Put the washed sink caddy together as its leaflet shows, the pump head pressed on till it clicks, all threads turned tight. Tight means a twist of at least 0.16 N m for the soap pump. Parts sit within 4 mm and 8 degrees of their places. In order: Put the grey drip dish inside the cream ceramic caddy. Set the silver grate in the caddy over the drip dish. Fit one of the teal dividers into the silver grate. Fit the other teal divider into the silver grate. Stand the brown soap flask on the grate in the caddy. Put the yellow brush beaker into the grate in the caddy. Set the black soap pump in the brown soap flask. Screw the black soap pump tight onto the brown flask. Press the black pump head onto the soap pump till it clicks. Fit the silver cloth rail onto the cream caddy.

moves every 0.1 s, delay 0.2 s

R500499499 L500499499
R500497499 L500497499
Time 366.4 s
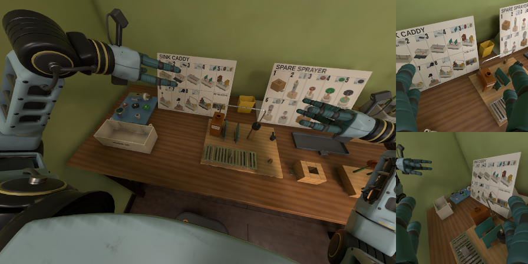C553 R582571319416507554552541575112t519434631i519566631m481566631r481434631e596609233 L473552341554552566579497438112t519566631i519434631m481434631r481566631e390574283

R500492499e500492501 L500492499e500492500
R500484499e500484500 L499484498e500485500
R500475498e500476501 L499475498e500476500
R499468498e502471502 L499468498e500469502
R499466498e502470502 L500466499e500467503
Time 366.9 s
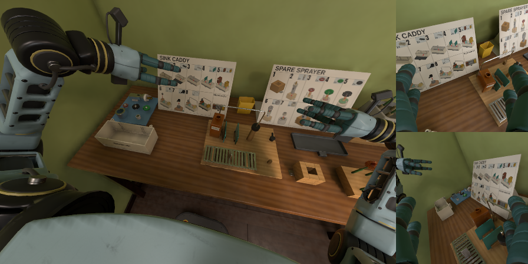C553 R582571319416507554552541575112t519434631i519566631m481566631r481434631e597609233 L473551341554552566579497438112t519566631i519434631m481434631r481566631e390574283

R500468499e501471502 L500468499e500469502
R500471499e500472501 L500471499e500471501
R500472499e500472500 L500472499e500473500
R500472499e500472500 L500472499e500472500
R500472498e500472500 L500472498e500473500
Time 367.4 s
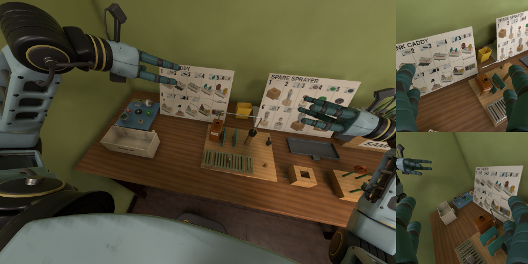C553 R582569319416507554552541575112t519434631i519566631m481566631r481434631e597608234 L473550341554552566579497438112t519566631i519434631m481434631r481566631e390572284

R500473498e500472500 L500472498e500473500
R500473499e499472500 L500473498e500473499
R500477499e498473499 L500477499e500476497
R499483499e498479499 L500484499e500483497
Le500491498
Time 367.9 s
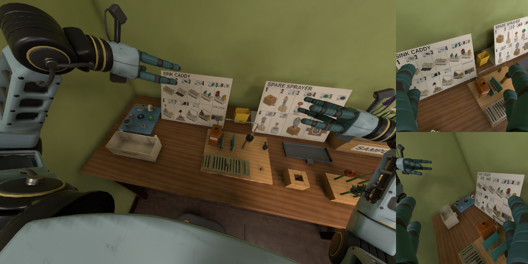C553 R582570319416507554552541575112t519434631i519566631m481566631r481434631e597609234 L473551341554552566579497438112t519566631i519434631m481434631r481566631e390573284

hold
R500498499
hold
hold
hold
L499499498 B501499498
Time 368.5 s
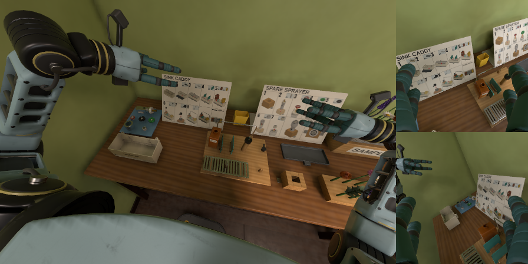C553 R582571319416507554552541575112t519434631i519566631m481566631r481434631e596609233 L473552341554552566579497438112t519566631i519434631m481434631r481566631e390574283

B503496491
B506492482
B510488472
B513483462
B516479453
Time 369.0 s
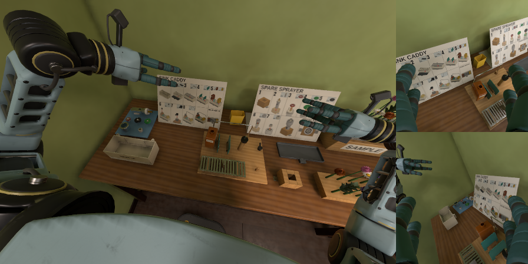C553 R582571319416507554552541575112t519434631i519566631m481566631r481434631e598609234 L473552341554552566579497438112t519566631i519434631m481434631r481566631e391574284

B518476446
B520473439
B522470433
B524467428
B525465424
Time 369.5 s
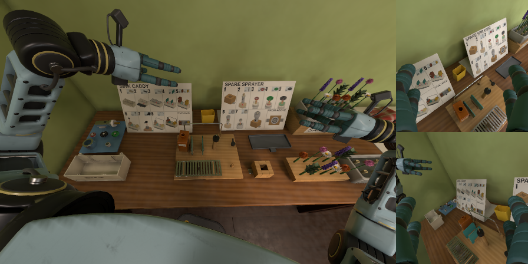C553 R582571319416507554552541575112t519434631i519566631m481566631r481434631e597609233 L473552341554552566579497438112t519566631i519434631m481434631r481566631e391574283

B525464421
B526464420
B526464420
B525464421
B525465423
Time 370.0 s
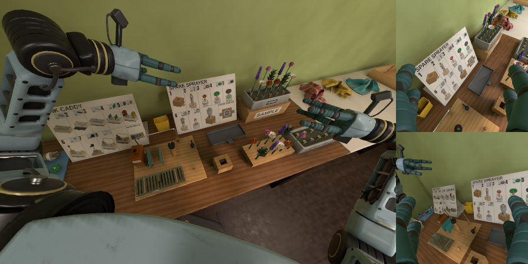C553 R582571319416507554552541575112t519434631i519566631m481566631r481434631e596609232 L473552341554552566579497438112t519566631i519434631m481434631r481566631e390574282

B524466427
B523469431
B521472437
B519475444
B516478452
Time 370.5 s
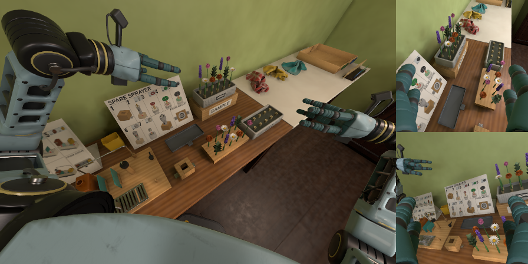C553 R582571318416507554552541575112t519434631i519566631m481566631r481434631e596609232 L473552341554552566579497438112t519566631i519434631m481434631r481566631e389574282

B513482460
B510486468
B508490478
B505495488
hold
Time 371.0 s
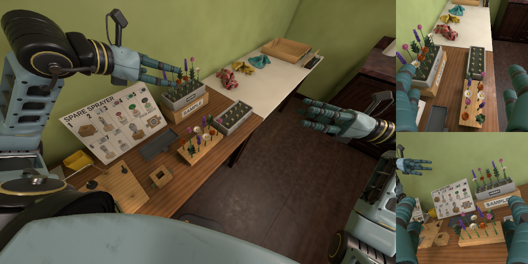C553 R582571319416507554552541575112t519434631i519566631m481566631r481434631e595609233 L473552341554552566579497438112t519566631i519434631m481434631r481566631e389574283

hold
hold
hold
hold
hold
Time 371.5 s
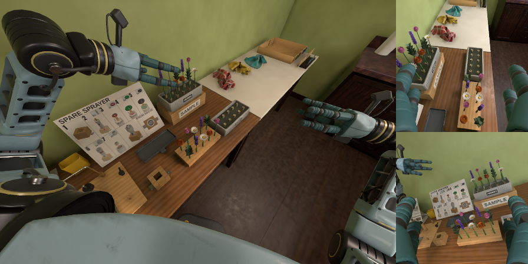C553 R582571319416507554552541575112t519434631i519566631m481566631r481434631e597609233 L473552341554552566579497438112t519566631i519434631m481434631r481566631e390574283

hold
hold
hold
L499500498500500499500
L502500499497499496500e497499498
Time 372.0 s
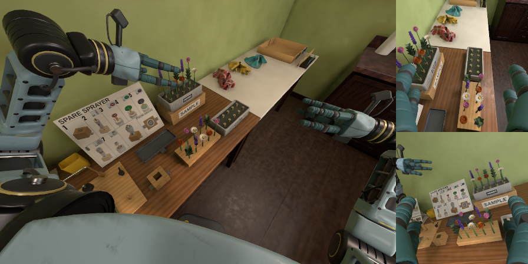C553 R582571319416507554552541575112t519434631i519566631m481566631r481434631e596609233 L473552341554552566579497438112t519566631i519434631m481434631r481566631e390574283

L505501499491498489500e495495495
L508501498483497480500e492491491
L510500498473495469500e488488486
L512495499463491457500e485483482
L513487503454487447500e483475480
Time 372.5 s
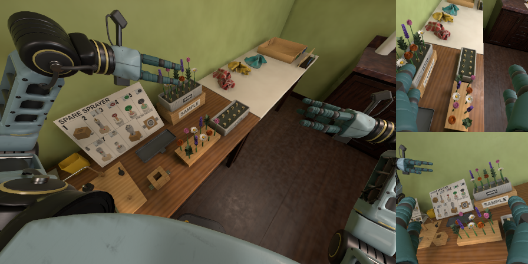C553 R582571319416507554552541575112t519434631i519566631m481566631r481434631e596609233 L475553341562551560578473443112t519566631i519434631m481434631r481566631e388572280

L511477509444483438500e484469480
L508465519435479430500e486463483
L501454532428476423500e490458488
Re501501501 L492447548424473417500e494453494
L482446565422472412500e500450501
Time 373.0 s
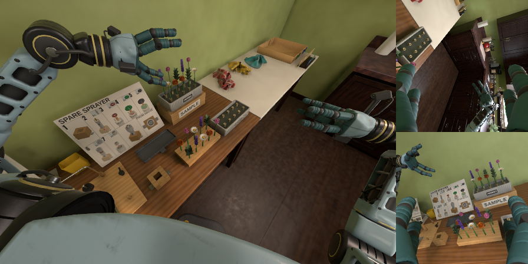C553 R582571319416507554552541575112t519434631i519566631m481566631r481434631e597609233 L480543345585527546525404511112t519566631i519434631m481434631r481566631e382559273

L472451578423471409500e507451511
L462463587428471407500e513455519
L455479588435470407500
L451497585443469410500
L451514576451469416500
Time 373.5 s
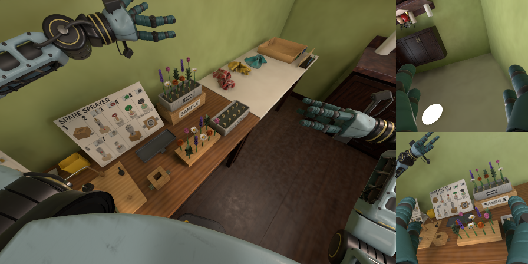C553 R582571319416507554552541575112t519434631i519566631m481566631r481434631e597609233 L469524376567487573427498568112t519566631i519434631m481434631r481566631e384541277

L455528562460469424500
L461535547469470435500
L468537533476473447500
L476533521483478460500
L484525512489484473500
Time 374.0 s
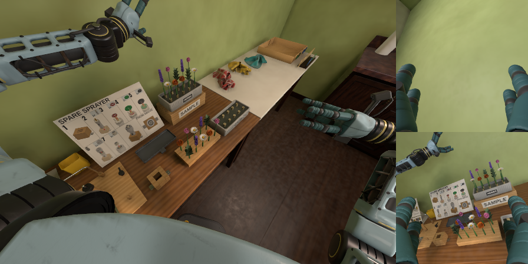C553 R582571319416507554552541575112t519434631i519566631m481566631r481434631e596609233 L451533401517491598460590515112t519566631i519434631m481434631r481566631e393533288

L492514505494491485500
L496507501497495493500
hold
hold
hold
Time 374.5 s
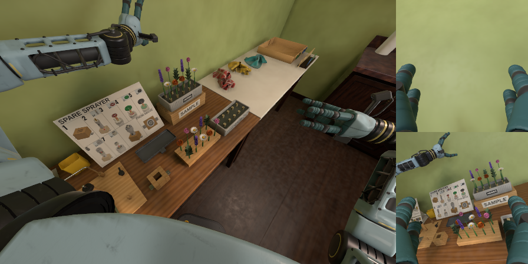C553 R582571319416507554552541575112t519434631i519566631m481566631r481434631e596609233 L446540405502498600482598502112t519566631i519434631m481434631r481566631e396532291

L500499499
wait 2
Le498509502
Le496517503
Le496522504
Le496525504
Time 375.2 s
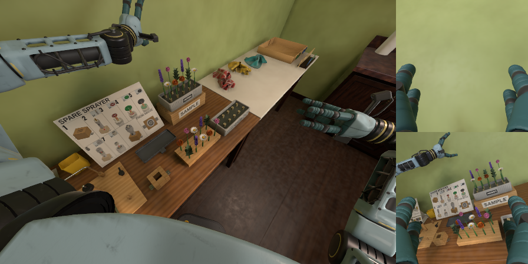C553 R582571319416507554552541575112t519434631i519566631m481566631r481434631e596609233 L447540405502499600482598501112t519566631i519434631m481434631r481566631e395534292

Le497524504
hold
hold
hold
hold
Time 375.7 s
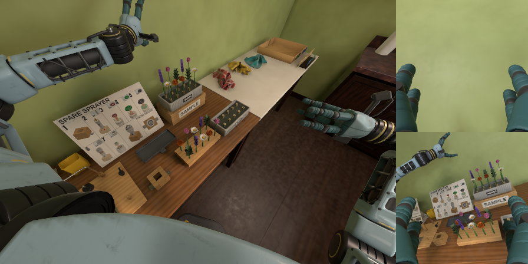C553 R582571319416507554552541575112t519434631i519566631m481566631r481434631e596609233 L446540405502499600482598501112t519566631i519434631m481434631r481566631e394541293

hold
hold
R513499496
R523499493
R523499492
R515500494
